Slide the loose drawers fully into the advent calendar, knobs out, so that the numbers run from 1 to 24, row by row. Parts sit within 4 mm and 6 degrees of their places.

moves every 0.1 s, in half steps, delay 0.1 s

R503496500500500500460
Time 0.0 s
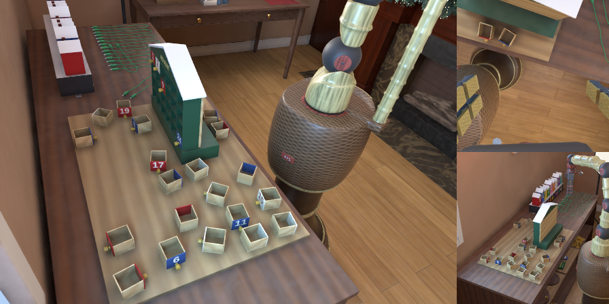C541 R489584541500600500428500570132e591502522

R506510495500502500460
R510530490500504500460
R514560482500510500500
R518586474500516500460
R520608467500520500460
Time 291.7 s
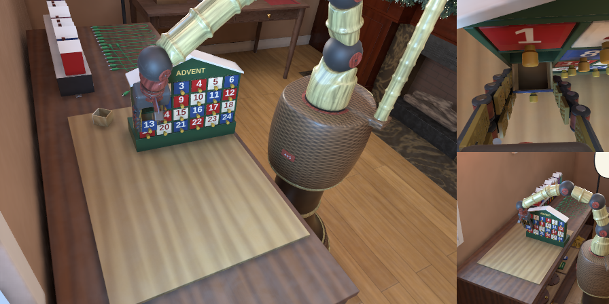C541 R452656460482591538591500542049e543540481

hold
hold
hold
R506496495
R513496480
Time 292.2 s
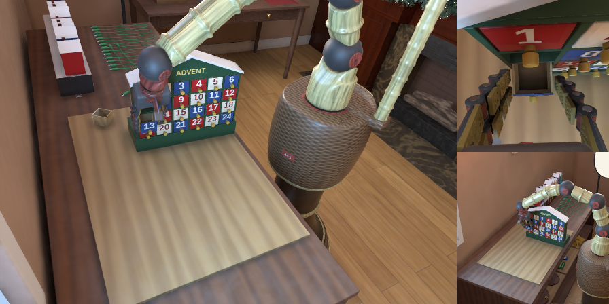C541 R452656460482591538591500542059e543541481

R520496464
R524498456
R527498459
R526498478
R523496500
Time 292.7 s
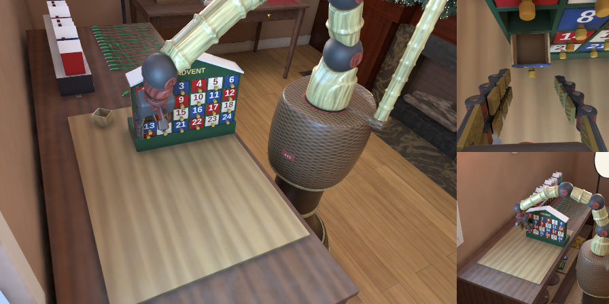C541 R457656451482590539591500542059e544541477

R520496520
R513496530
R500496540
R490496543
R486498541
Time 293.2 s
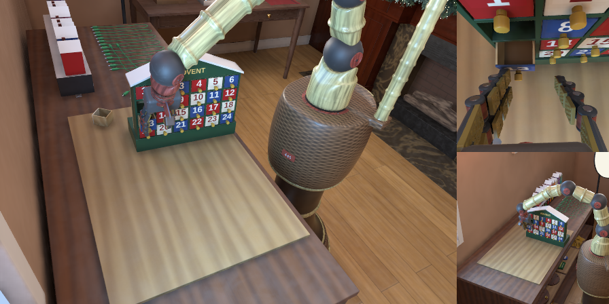C541 R460656457482591538591500542059e547538479

R489498531
R491494522
R497494512
R499496506
hold
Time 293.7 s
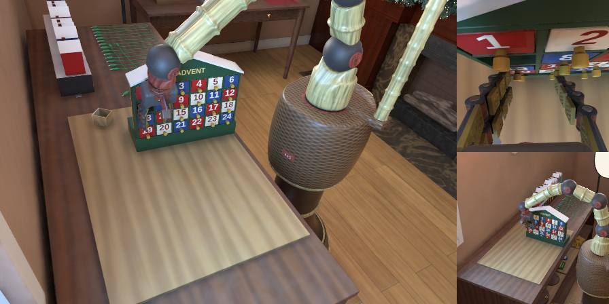C541 R457656463482591538591500542059e546538483

hold
hold
R513496480500500500505
R516498455
R492504423496506498500
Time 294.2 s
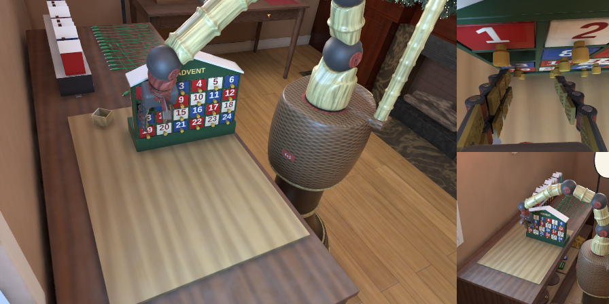C541 R458656461482591538591500542059e546538482

R456514410492512496500
R421520417489516496500
R404522437486518495500
R389520474482522496500
R382520510480524497500
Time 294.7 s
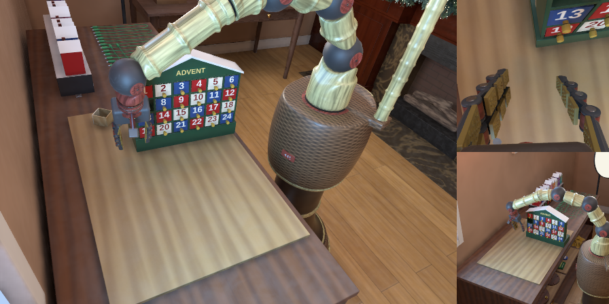C541 R442660441490594533595499531064e533553472

R389518555479526499500
R406516587478528497500
R424510614477528500500
R438508626478528501500
R446504627478526501500
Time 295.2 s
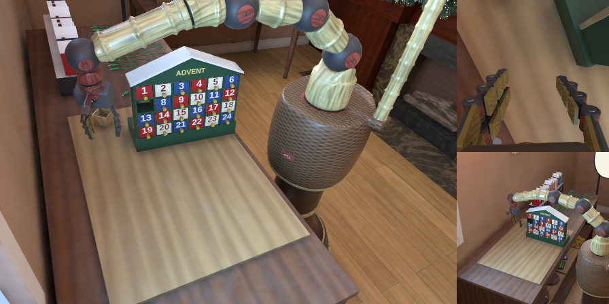C541 R417665459499599517600499508064e514569482

R449506625481526502500
R450506622484522502500
R452506618487520503500
R460504602490516503500
R471502578494510502500
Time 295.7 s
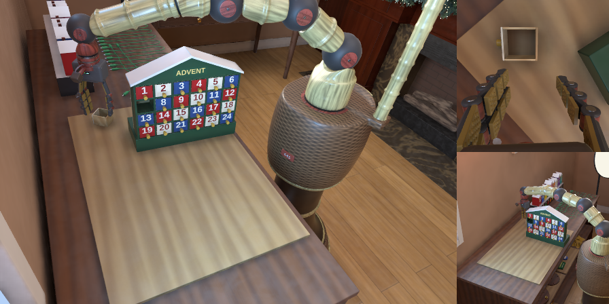C541 R403668490501600502599500487064e505574503

R487498543
R497496515
hold
R504496499500500500500
Re494528499
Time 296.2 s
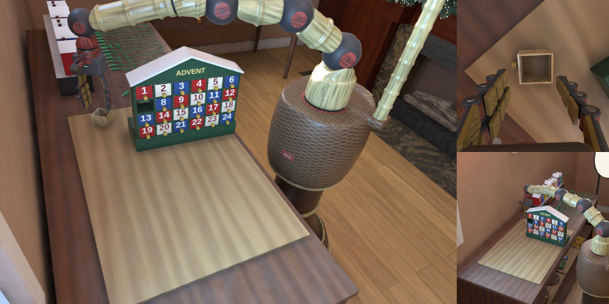C541 R400668498500600500599500484064e503578509

hold
R506496501
hold
hold
hold
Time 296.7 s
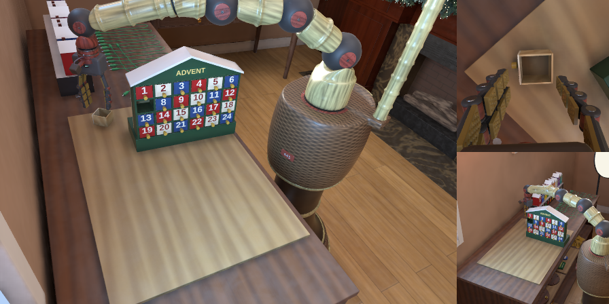C541 R400668498500600500599499484064e503578509

R506494498
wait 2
R506496501
hold
R507498502
R510506510
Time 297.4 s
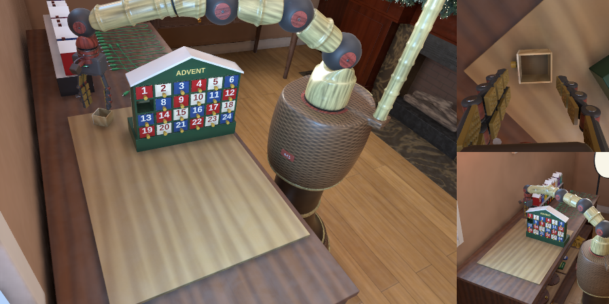C541 R400668498500600500599499484064e503578509

R512520516500500503500
R512538516
R511546511
R508544504
R504532502500500500487
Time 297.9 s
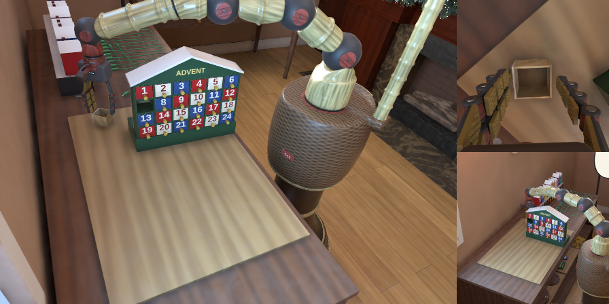C541 R402677501500600499599500484064e504578510

R503514500
hold
R506496501
hold
hold
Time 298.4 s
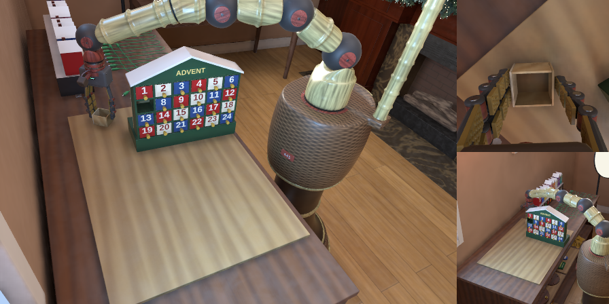C541 R402680501500600499599500484056e503581510

R504490499
R504470499
R503444500500492500496
R500416497500468500500
R499412486500446500500
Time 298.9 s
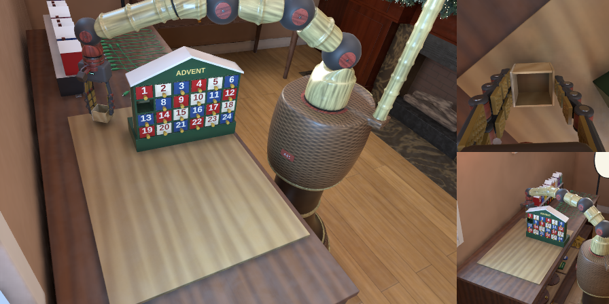C541 R402674501500600499599500489054e504578510

R496436458500432500500
R497468434500426500500
R508492421500422500500
R517496424500422500500
R525494428500422500500
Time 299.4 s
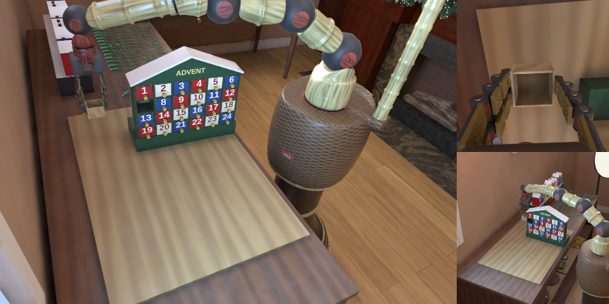C541 R401663487500600500587500549054e504575505

R528492431500422500500
R530494431497422500500
R530498431499422498500
R528498431499422498500
R528496428500422500500
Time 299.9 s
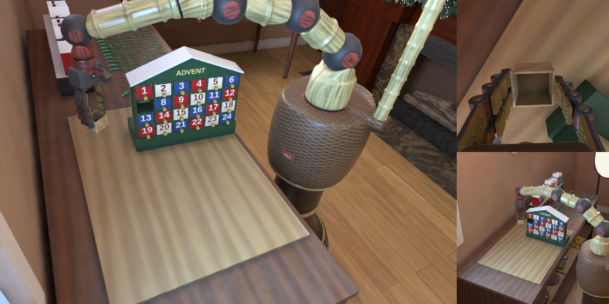C541 R407663469501600500535500594054e507572496

R528496428499422498500
R531500426499422498500
R530512424497424500500
R529532432498428501500
R522556456498436501500
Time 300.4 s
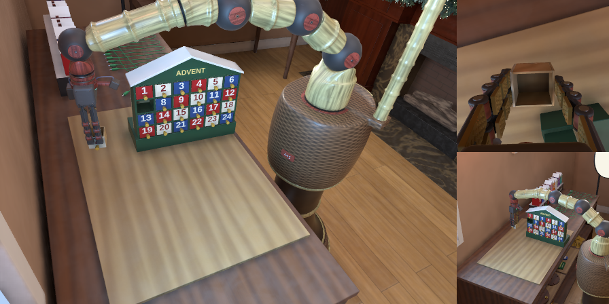C541 R413665450501600500468501595054e509573486

R513568480500450500500
R506558495500472500500
R503534500
R506516501
R506508501498500501510
